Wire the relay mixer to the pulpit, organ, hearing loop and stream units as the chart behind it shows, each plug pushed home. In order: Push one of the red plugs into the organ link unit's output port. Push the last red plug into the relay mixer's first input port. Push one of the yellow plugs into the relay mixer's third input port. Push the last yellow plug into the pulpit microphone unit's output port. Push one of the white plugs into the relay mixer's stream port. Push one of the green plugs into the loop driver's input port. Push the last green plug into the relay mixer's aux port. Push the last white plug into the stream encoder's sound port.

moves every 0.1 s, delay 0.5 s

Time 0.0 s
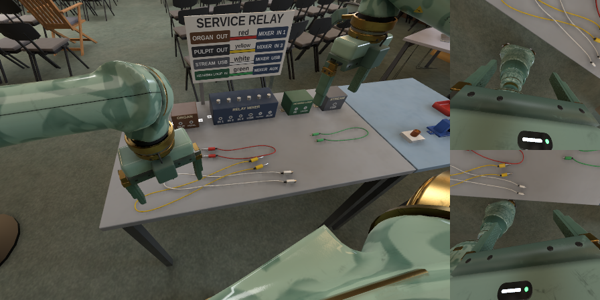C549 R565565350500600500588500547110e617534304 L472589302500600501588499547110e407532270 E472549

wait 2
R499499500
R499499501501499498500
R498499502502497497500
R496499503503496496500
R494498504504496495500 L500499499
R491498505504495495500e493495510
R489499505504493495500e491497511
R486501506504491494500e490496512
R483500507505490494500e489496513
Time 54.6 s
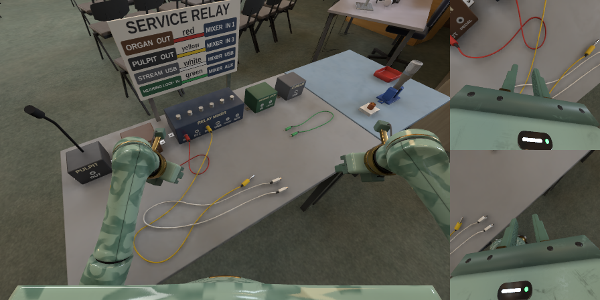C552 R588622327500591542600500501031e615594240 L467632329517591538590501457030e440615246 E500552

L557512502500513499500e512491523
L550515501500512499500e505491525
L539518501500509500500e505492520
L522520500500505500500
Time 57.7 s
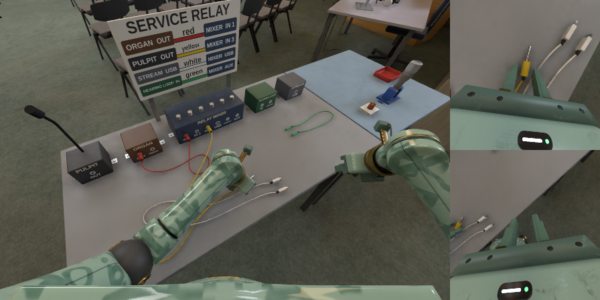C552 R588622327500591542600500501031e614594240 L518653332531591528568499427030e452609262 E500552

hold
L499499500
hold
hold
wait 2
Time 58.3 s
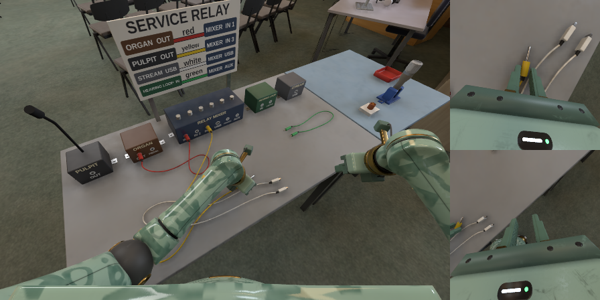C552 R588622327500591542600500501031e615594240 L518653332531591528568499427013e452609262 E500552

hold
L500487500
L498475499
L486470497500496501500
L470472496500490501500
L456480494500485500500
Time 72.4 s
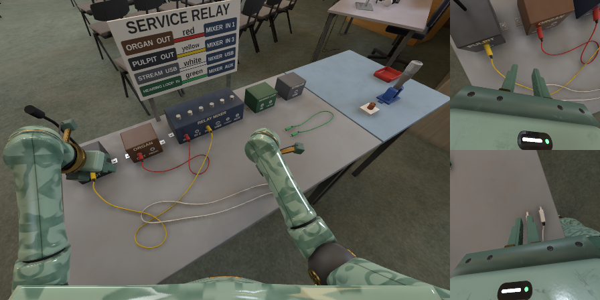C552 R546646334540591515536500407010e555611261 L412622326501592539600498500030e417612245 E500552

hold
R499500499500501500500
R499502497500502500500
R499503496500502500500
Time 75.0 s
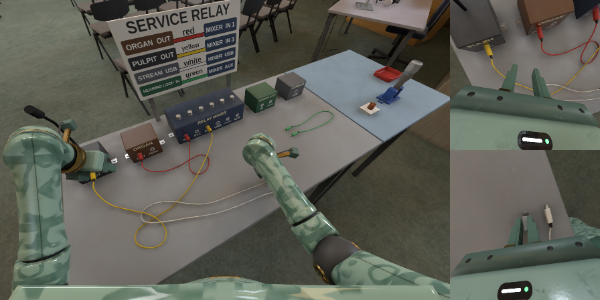C552 R544652337540591514534500406010e556609265 L412622326501592539600498500030e417612245 E500552

R498496496
hold
hold
hold
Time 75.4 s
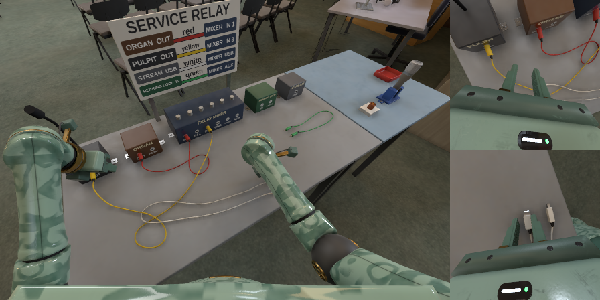C552 R543650335540591514534499406034e554610263 L412622326501592539600498500030e417612245 E500552

hold
R501501501
R501502502501501500500
R501503503
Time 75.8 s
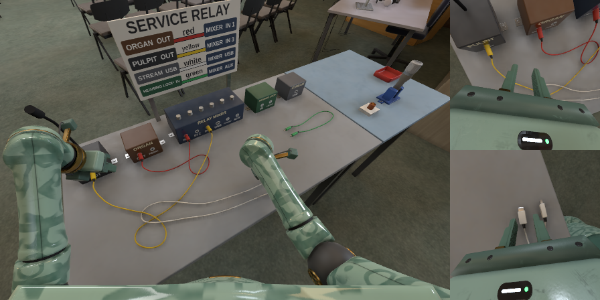C552 R542649333540591514534499406034e553610262 L412622326501592539600498500030e417612245 E500552

R501503504500501500500
R502503504500501501500
R502504503
R501505501
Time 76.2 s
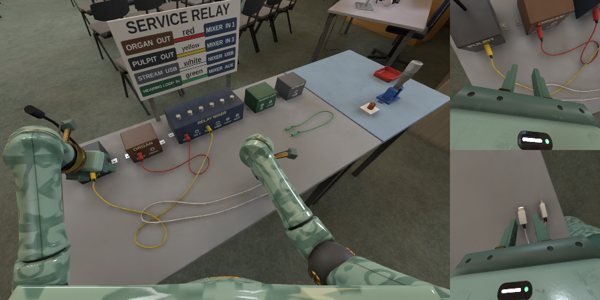C552 R542649334540590514533500406034e553610262 L412622326501592539600498500030e417612245 E500552

R500505500
R500505499
R500505499
R500505500
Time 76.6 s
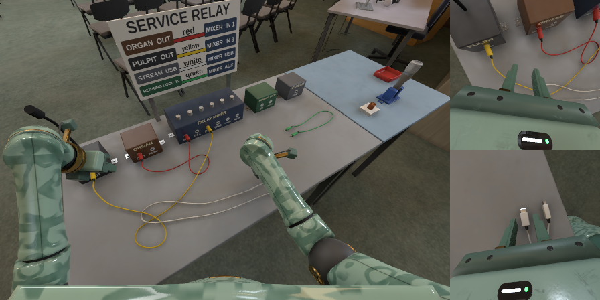C552 R543651335540591514532500405034e554610264 L412622326502592539600498500030e417612245 E500552

R500505500
R500506500
R500500500
hold
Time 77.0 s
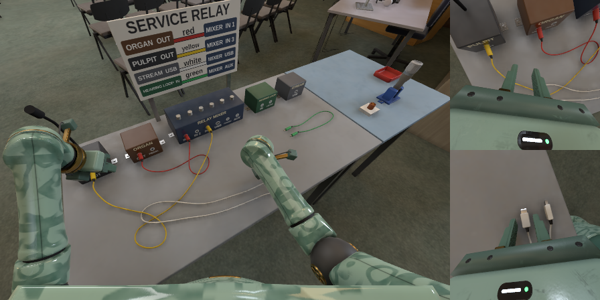C552 R543653335540591514532500405034e555610264 L412622326502592539600498500030e417612245 E500552

hold
hold
hold
hold
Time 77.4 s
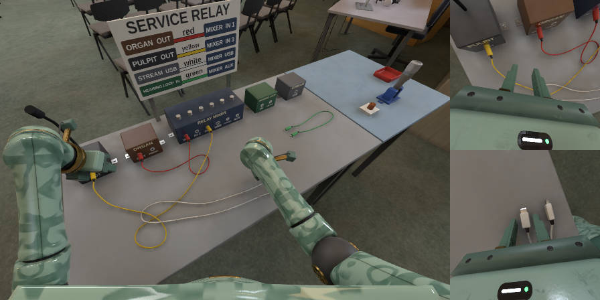C552 R543654336540591514532501405033e555610265 L412622327502592540600498500030e417612246 E500552

R500500499500500500467
R500499499
hold
hold
hold
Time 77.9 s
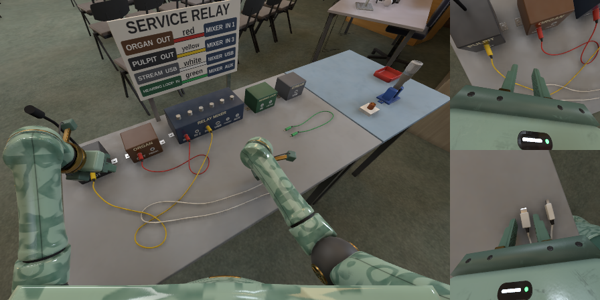C552 R543654336540591514532500405033e555610264 L412622326501592539600498500030e417612245 E500552

hold
hold
hold
R500489500
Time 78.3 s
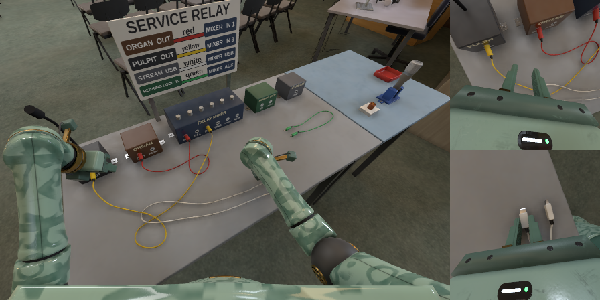C552 R543654335540591514532500405016e555610264 L412622326501592539600498500030e417612245 E500552

R500478499499500499500
R500471499
R500469500
R500475500500500500500
R500482500e493498502
R500491500
hold
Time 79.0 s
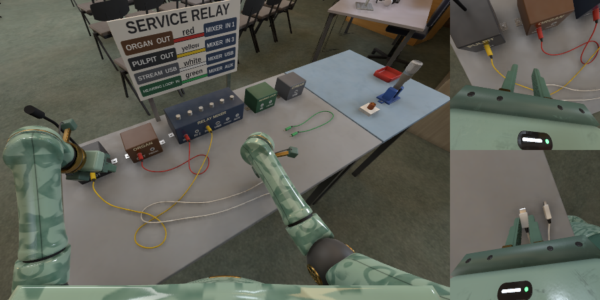C552 R543646335540591513532500405016e551610263 L412622326501592539600498500030e417612245 E500552

hold
hold
hold
B500499506
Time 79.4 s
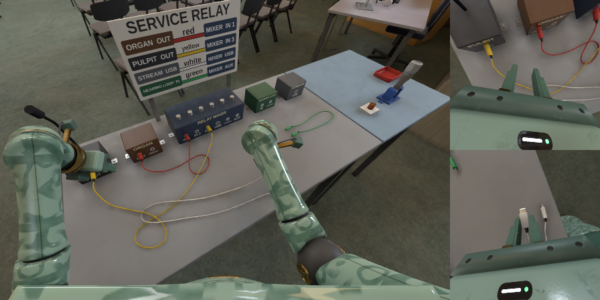C552 R543638335540591513532500405016e547609264 L412622326501592539600498500030e417612245 E500552

B501496516
B501493528
B502491538
B503488548
B503486557
B503484565
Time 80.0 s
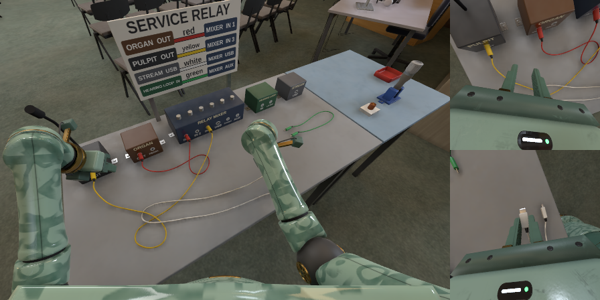C552 R543638335540591513532500405016e548609264 L412622326502592539600498500030e417612245 E500552

B504483571
B504483574
B505482577
B505481577
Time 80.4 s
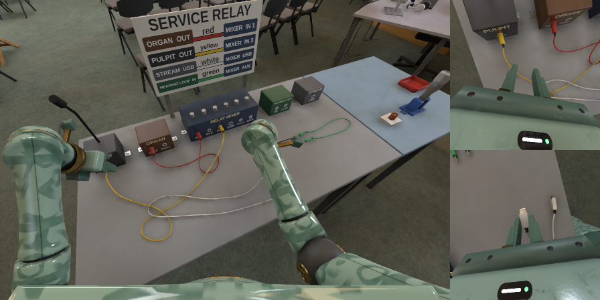C552 R543638335540591513532499405016e548609264 L412622326502592539600498500030e417612245 E500552

B504482575
B504483573
B504484568
B503485562
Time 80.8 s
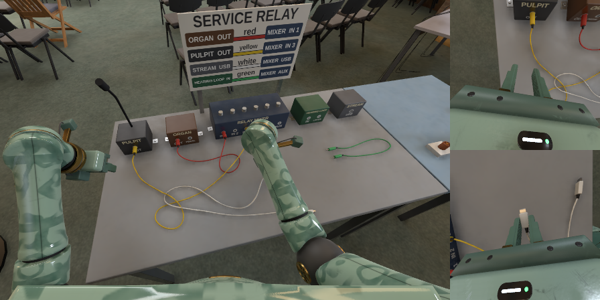C552 R543638335540591513532499405016e548609264 L412622326502592539600498500030e417612245 E500552

B503487554
B502489545
B502491535
B501494524
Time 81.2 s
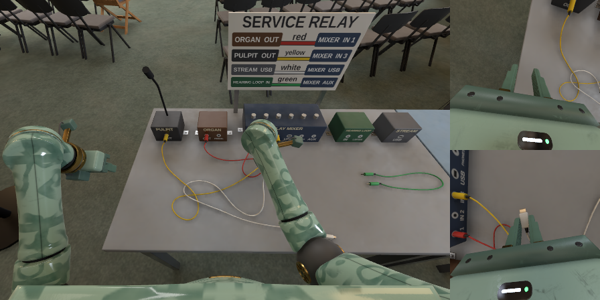C552 R543638335540591513532499405016e547609265 L412622327502592539600498500030e417612243 E500552

B501497513
hold
hold
hold
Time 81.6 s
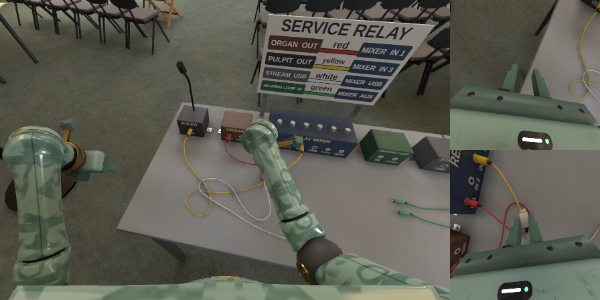C552 R543638335540591513532499405016e547609264 L412622326502592539600498500030e417612244 E500552

hold
R511500501500493500500
R523501502500485500500
R535502502500478500500
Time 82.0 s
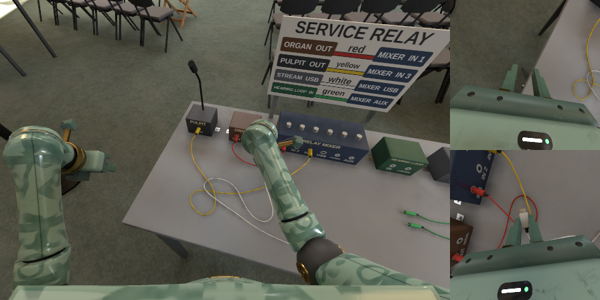C552 R543638335540591513532499405016e548609264 L412622326502592539600498500030e417612245 E500552

R543503503500473500500e570501491
R547504503499470501500e581492490
R550504504499467501500
R550504506499467501500
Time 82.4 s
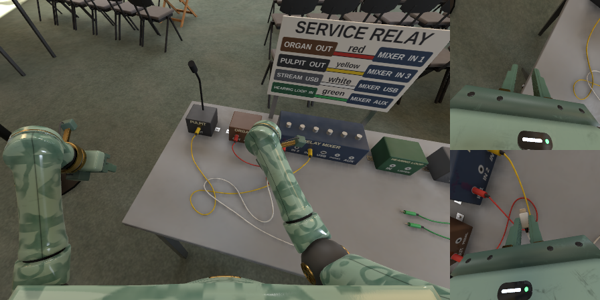C552 R548639336538591518542500409016e554610263 L412622326502592539600498500030e417612245 E500552

R550505508499468500500
R543507515500474500500
R534509521500481501500
R521508522500490500500
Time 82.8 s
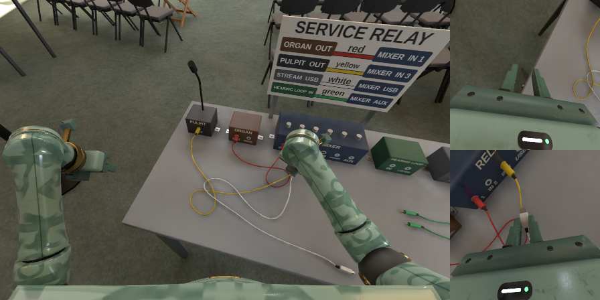C552 R567640337527591533578500437016e587607258 L412622326502592539600498500030e417612245 E500552

R511507520
R504505514
R501503508
hold
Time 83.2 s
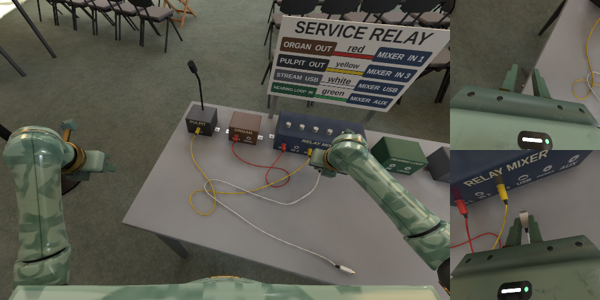C552 R585644344512591540596500472016e608596256 L412622326502592539600498500030e417612245 E500552

hold
hold
hold
hold
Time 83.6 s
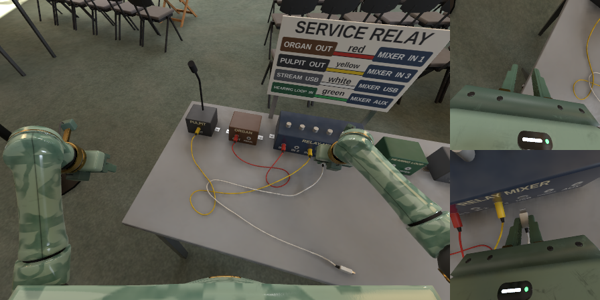C552 R589646350511591540597499474016e606595260 L412622326501592539600498500030e417612245 E500552

R501499500
R503498501500500501500
R504497502
R504497503
R503497504501500500500
R502498505
R502499506
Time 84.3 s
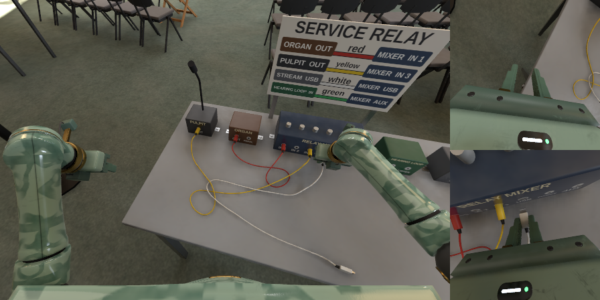C552 R589646351511591540597500474016e606595260 L412622326501592539600498500030e417612245 E500552

R502500505
R501500505
R501500505
R501499505
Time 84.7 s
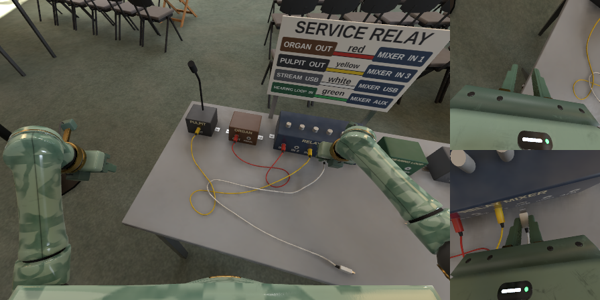C552 R590645353510591541597500474016e607595261 L412622326501592539600498500030e417612245 E500552

R502499506
R502499507
R503499509
R503499511
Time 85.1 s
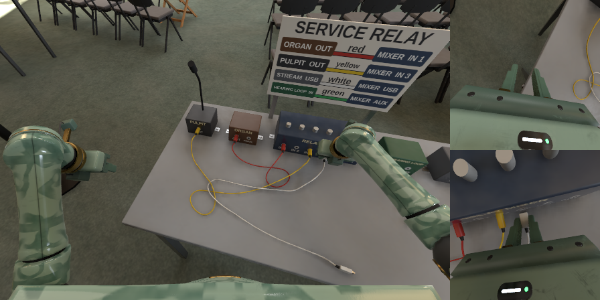C552 R591645355510591541597500474016e606594263 L412622326501592539600498500030e417612245 E500552

R504499512
R501501502500500500500
R500500501501500499500
hold
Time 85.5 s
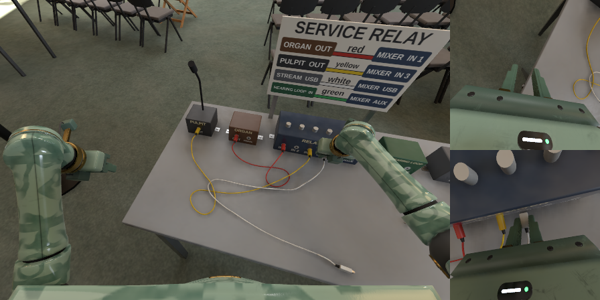C552 R591645356510591540597500475016e605594265 L412622327502592540600498500030e417612246 E500552

R500500502
hold
hold
R500499501502500500500
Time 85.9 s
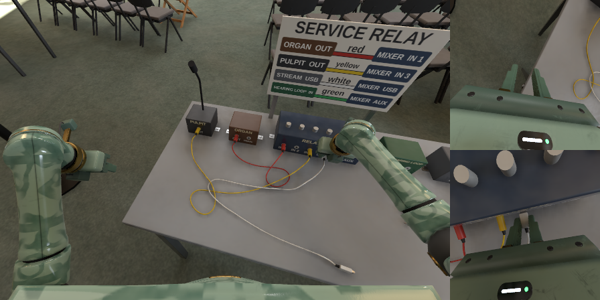C552 R591645356510591539597500474016e605594264 L412622326501592539600498500030e417612245 E500552

hold
R499499500
hold
hold
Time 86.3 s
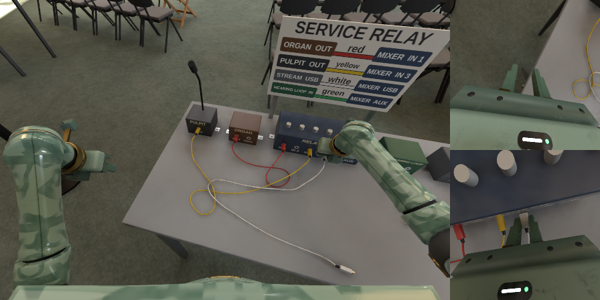C552 R591645356510591539597500474016e605594264 L412622327501592539600498500030e417612245 E500552

R500499501
R500499501501499499500
R501500502
R501499504
R502499507
R503499509
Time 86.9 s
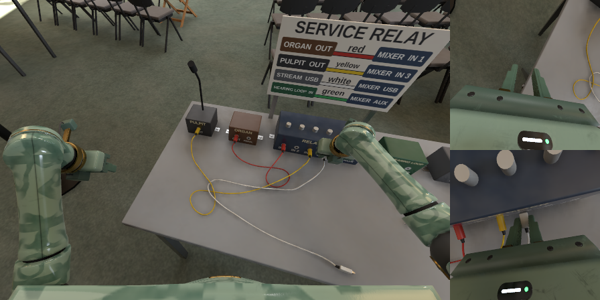C552 R591645356510591541597500474016e605594263 L412622326501592539600498500030e417612245 E500552

R504499511
R504500513
R505500516
R506500518
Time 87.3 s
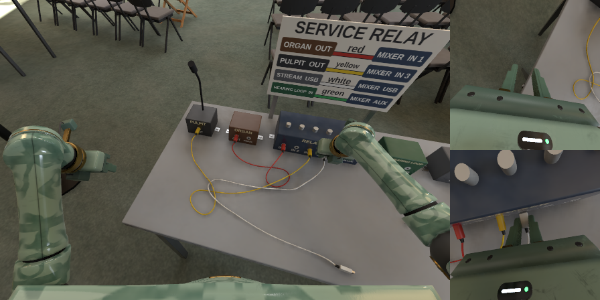C552 R591645356510591541597500475016e605594265 L412622327502592540600498500030e417612246 E500552

R501502502500500500500
hold
hold
hold
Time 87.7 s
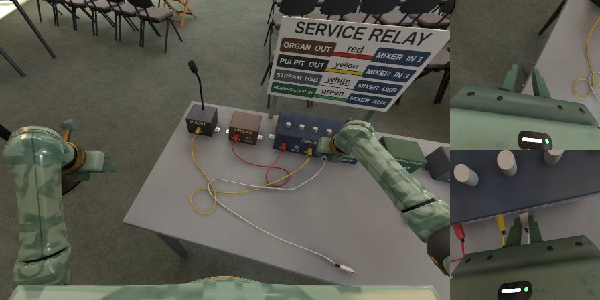C552 R592646358510591539597500475016e604594267 L412622327502592540600498500030e417612246 E500552

hold
hold
R500501502
R499501501
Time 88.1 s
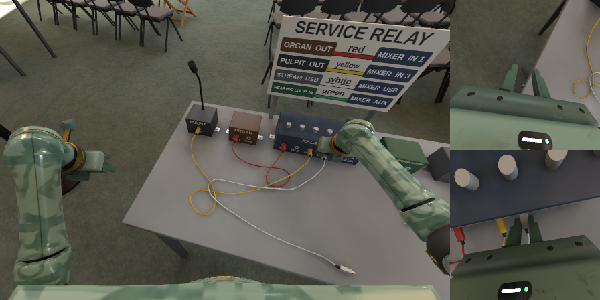C552 R592646357510592539597500475016e604594265 L412622327501592539600498500030e417612245 E500552

R499501500
hold
hold
R500501500498500501517
R499499498497500501500
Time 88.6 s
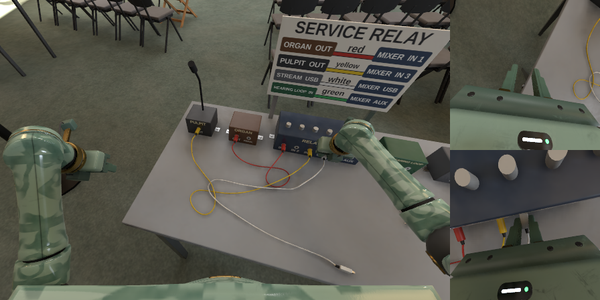C552 R592646357510591539597500475016e604594265 L412622327501592539600498500030e417612245 E500552

R499489494
R499478488499498500500
R507473479499492501500
R517473471500484501495
R529482466500476501500
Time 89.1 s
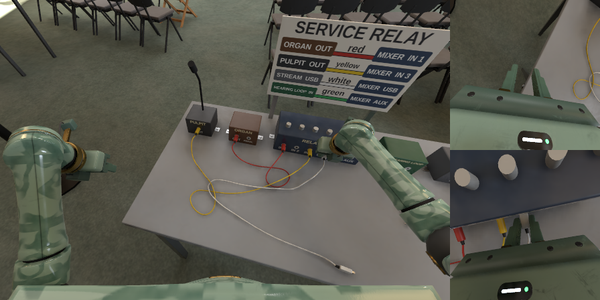C552 R591646357510592538597500475033e604594266 L412622326501592539600498500030e417612245 E500552

R538492464499470501500
R541498464499467502500
R541500465500466502500e526469466
R542501466501467501500e517475473
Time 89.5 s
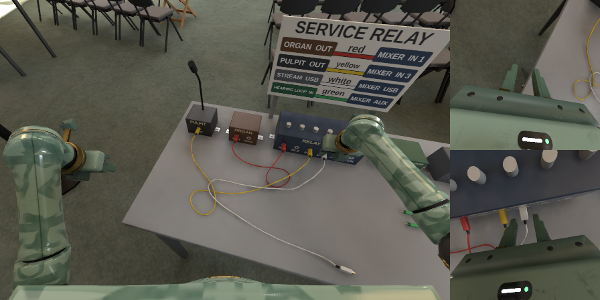C552 R593636350506593537599500483033e614589258 L412622326502592539600498500030e417612245 E500552

R542503467500467501500e511481481
R543504466500467501500e506489488
R543505466500467502500
R543507465500466501500
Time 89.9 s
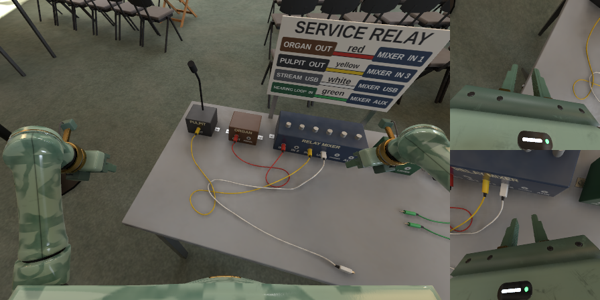C552 R610633335488592536596502528028e629575242 L412622326502592539600498500030e417612245 E500552

R542509465500467501500
R537513469499471501500
R530518474499477501500
R517521484499486500500
